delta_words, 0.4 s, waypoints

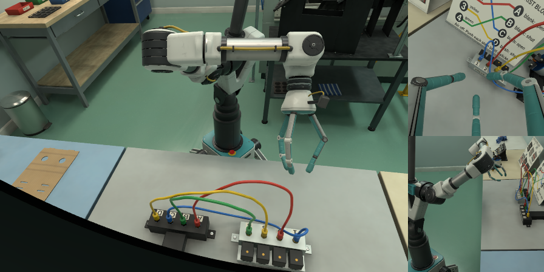R 200 547 413, -8 75 -66, -99 0 12, 50, tips 0 -31 200, 27 16 200, -27 16 200. Base. Camera 712, -6 70 71, 100 8 0

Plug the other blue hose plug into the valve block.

done
